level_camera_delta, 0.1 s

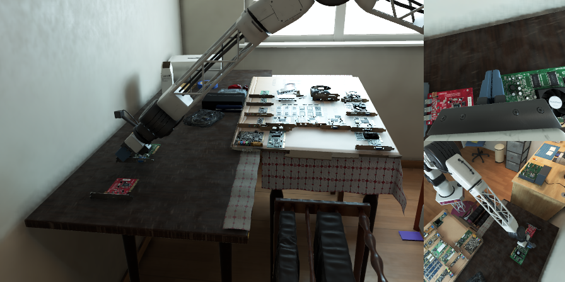R -316 541 1180, -72 68 12, 17 0 99, 0. Camera 595, -2 39 92, 100 4 0

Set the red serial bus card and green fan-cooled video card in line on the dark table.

R495519500500500500499
